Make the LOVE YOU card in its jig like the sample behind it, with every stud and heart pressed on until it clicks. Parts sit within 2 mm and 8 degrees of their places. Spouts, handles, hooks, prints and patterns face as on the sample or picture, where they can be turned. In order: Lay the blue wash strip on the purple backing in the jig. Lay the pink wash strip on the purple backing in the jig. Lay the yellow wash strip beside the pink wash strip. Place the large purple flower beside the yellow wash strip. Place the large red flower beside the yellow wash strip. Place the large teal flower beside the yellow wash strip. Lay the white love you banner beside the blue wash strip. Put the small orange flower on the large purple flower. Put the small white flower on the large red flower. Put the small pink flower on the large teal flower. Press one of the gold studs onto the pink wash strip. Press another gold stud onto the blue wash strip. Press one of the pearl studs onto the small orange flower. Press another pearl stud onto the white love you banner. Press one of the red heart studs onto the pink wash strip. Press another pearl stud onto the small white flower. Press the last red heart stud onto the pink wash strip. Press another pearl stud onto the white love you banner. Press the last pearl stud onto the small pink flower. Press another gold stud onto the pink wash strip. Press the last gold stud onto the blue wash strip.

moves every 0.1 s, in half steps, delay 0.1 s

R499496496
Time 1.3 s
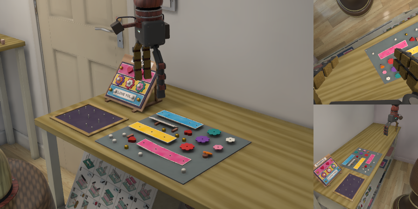C523 R491606522500600499468500595132e416484470

B503503500
B511509500
B522516500
B529522501
R504502505 B531524501
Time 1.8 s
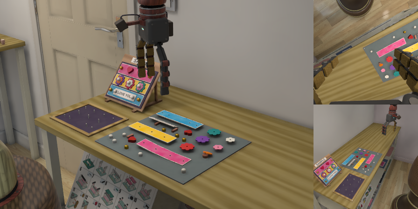C523 R495606527500600500468500595132e420484475

B528522500
B520515500
hold
hold
hold
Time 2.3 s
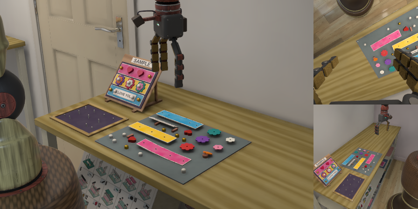C523 R502606538499600499468501595132e426484486

hold
hold
hold
hold
hold
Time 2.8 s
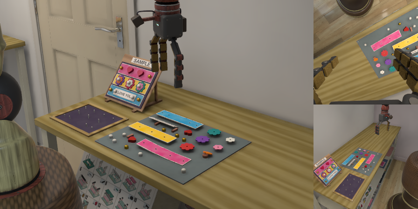C523 R502607538499600499468501595132e428484487

hold
hold
R500498500
R501504508500506500500
R501510516500514500460
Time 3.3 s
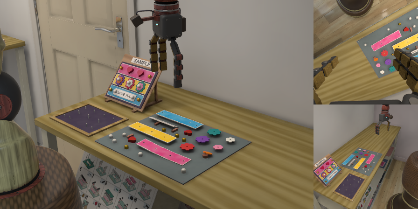C523 R502607538499600499468501595132e427484487

R504520537500520500460
R506530555502524499460
R509544575502526499500
R513552587502528499500
R513554593502528499460
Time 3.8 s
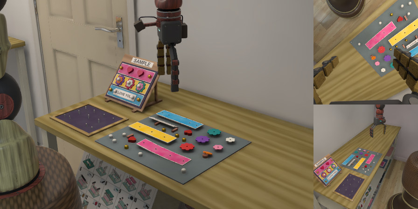C523 R504615552499600499488501599128e435488495

R513554593502530499460
R510554592502532499460
R512554591504534499460
R513554593504534499460
R513554593504534499460
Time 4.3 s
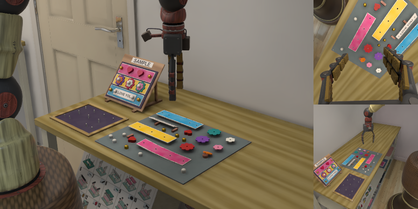C523 R508630577499600499517501599086e447498513

R513554593504534499500
R513554593504534499500
R513554593502534499500
R513554593502534499500
R512552591504532499500
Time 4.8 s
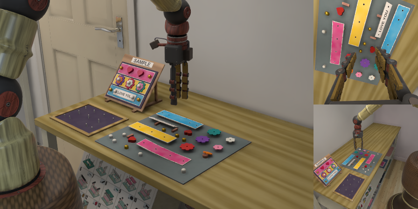C523 R511645601499600499545502589050e456514532

R512552589504530499500
R511550581504526499500
R511546575502524499500
R510540560502522499500
R507534544503518497500
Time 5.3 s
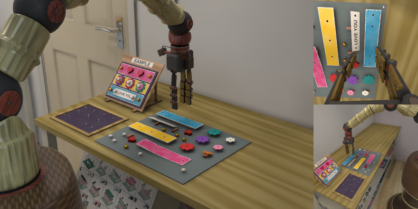C523 R514659623499600499566502575050e461533548

R503526527503512497500
R501516515
R501508504
R500504500
R499500498
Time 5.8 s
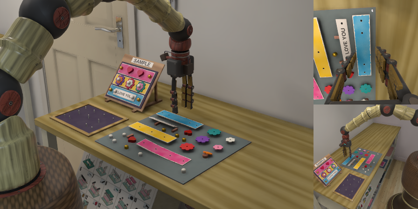C523 R515665629500600500571500570050e463542553

hold
hold
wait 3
R498492494
hold
R498492494
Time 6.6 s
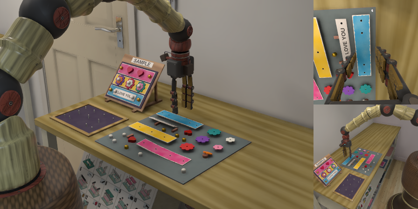C523 R515665629500600500571500570050e463542553

hold
hold
hold
R497502497
R495510498
R492518496501498502500
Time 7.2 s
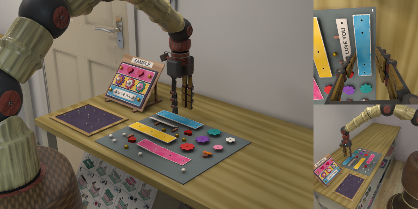C523 R515666628500600500571500570050e463541553

R492520496
R492520494
R492520494
R494518496
R497516497
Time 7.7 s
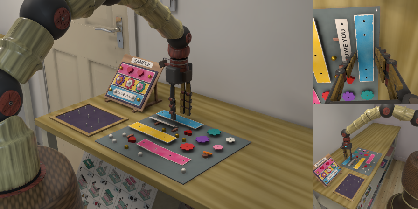C523 R513672628499600500570500571050e463544554

hold
hold
R499494498
R497496499500500500495
hold
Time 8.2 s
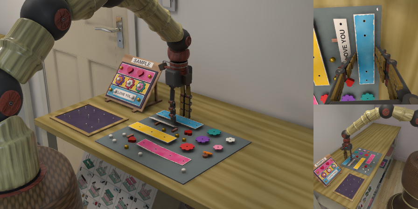C523 R513674628499600500570500571050e463546554

R499496498
hold
hold
hold
R497490497
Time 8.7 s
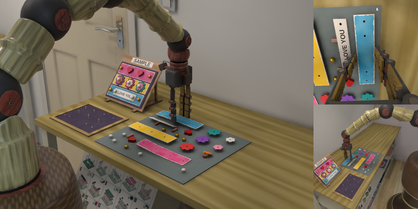C523 R513674628499600500570501571046e463546554

R497478497
R494462496
R485448494
R460448488
R428456480
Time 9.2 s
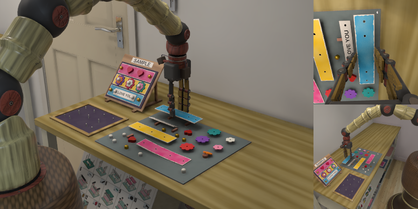C523 R510665627500600500570500571046e460538552

R402470474
R391482472
R387488471
R387492471
R387492471
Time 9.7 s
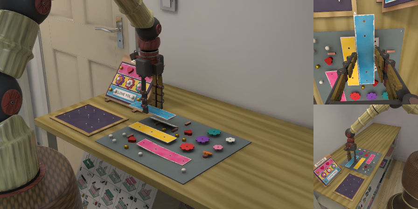C523 R483661621500600500570500571046e445524548

R387492473
R387492478
R385492487
R386496499
R388498513
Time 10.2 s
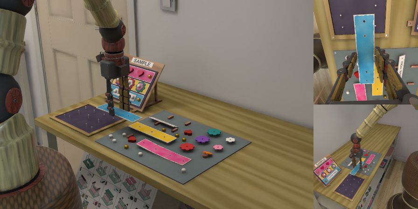C523 R457660617500600500570500571046e433517545

R392502524
R397502538
R406506545
R416512546
R431518541
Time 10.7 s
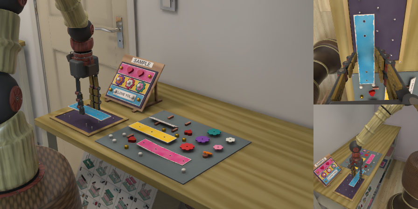C523 R429662627500600499570500571046e418519551

R448522533
R465524522
R481522511
R491516503
R497510499
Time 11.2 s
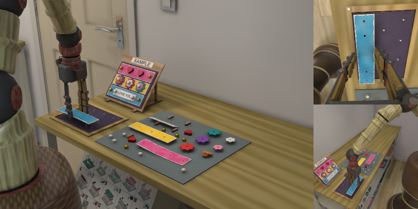C523 R421668632500600499570500571046e414524556

hold
R499498498
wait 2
R499504496
R501510496
R501514496
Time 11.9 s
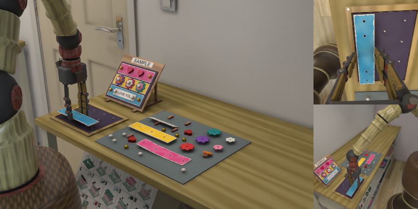C523 R421670632500600500570500571046e414526557

R499510498
R499508496
R499506496
R499506496
R499506498
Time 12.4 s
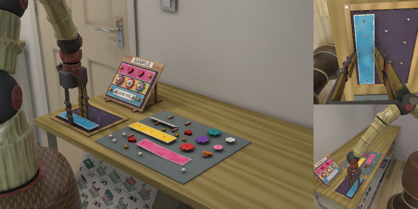C523 R421674632500600500570500571046e414528559

hold
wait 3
R499498496500500500505
hold
hold
hold
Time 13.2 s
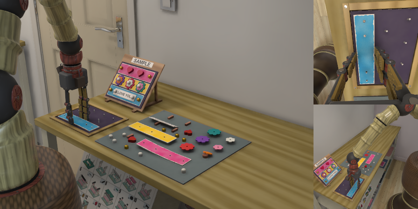C523 R421675632499600500570501571046e414529559

hold
hold
R499490498
R499480498
R502462495502500499503
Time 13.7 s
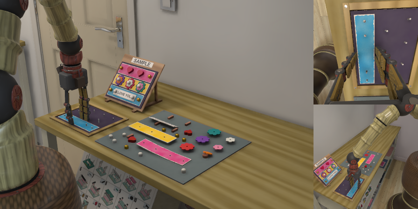C523 R421674632499600500570501571051e414528559

R507444489
R527440474
R556450453
R579468435
R587478428499498503500
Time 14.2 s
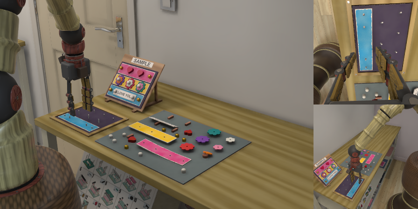C523 R426663627500600501570500571054e417520552

R588486425
R588488425501498502500
R588492423
R590492423500498500500
R590496423498498501500
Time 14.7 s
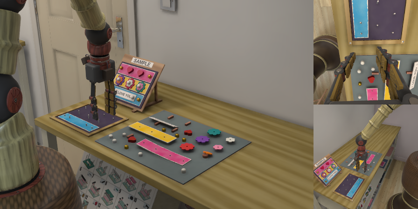C523 R449660609497600501569501572054e429512540

R590498424498498501500
R590502424500498500500
R590502424500498500500
R588502423500498500500
R587504426498498501500
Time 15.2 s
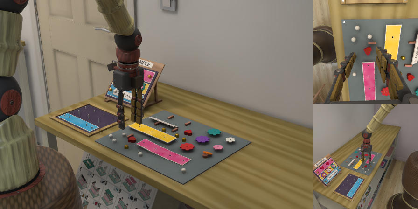C523 R473661589495600502568502573054e441510530

R582508432498498501500
R573512437
R562516447500498500500
R547520458
R533520472
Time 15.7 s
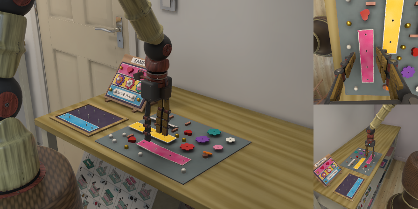C523 R493664573494600502567503574054e453511523

R517520481
R508516491
R501510496
R499502498500500500500
R499498498
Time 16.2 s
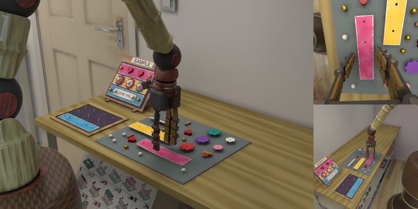C523 R498669569494600501567503575054e458515523

hold
hold
hold
R497502497501500497500
R495510498503500497500
R494518496503500497500
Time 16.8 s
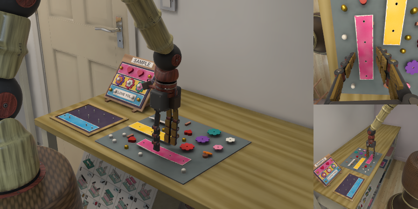C523 R498670569494600502567502575054e458515524

R497520497503500497500
R497518497
R497512499
R499506498
hold
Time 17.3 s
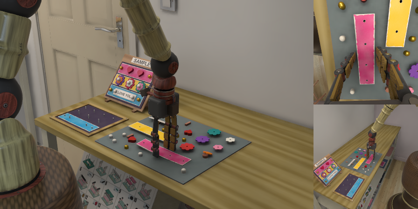C523 R497675569496600503567500575054e459518525

hold
R499496498500500500491
hold
hold
hold
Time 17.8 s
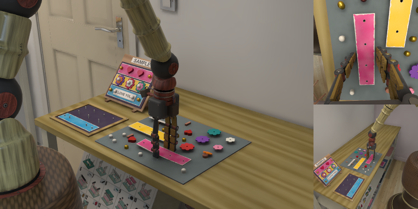C523 R497675569496600503567500575054e459518525

hold
hold
hold
hold
R499496496
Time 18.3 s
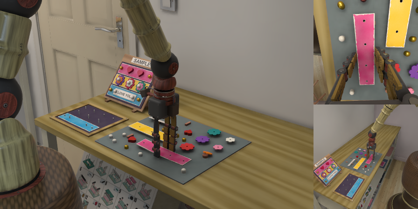C523 R497675569496600503566500575046e459518525

R499486496
R497472499
R493452504
R484440516
R464442544
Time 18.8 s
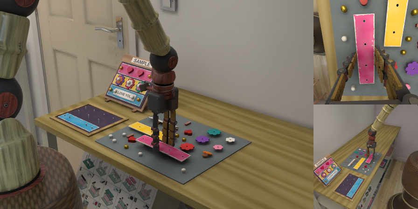C523 R497669570496600503566500575046e457515523

R446458569500502500500
R433474589499502498500
R431484594
R429488594500502500500
R428488592
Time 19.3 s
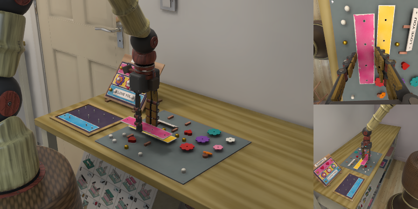C523 R482661590498600502567500574046e447511529

R428490591500502500500
R428492592
R429496594500502500500
R429498594
R430500592502502499500
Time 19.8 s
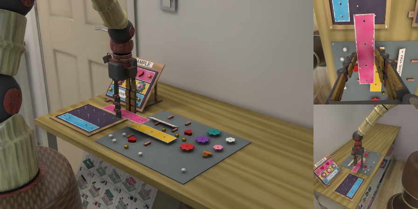C523 R464660614498600501569501573046e437516542

R430502592502502499500
R431504589500502500500
R433506589500502500500
R441512580
R447518567502502499500
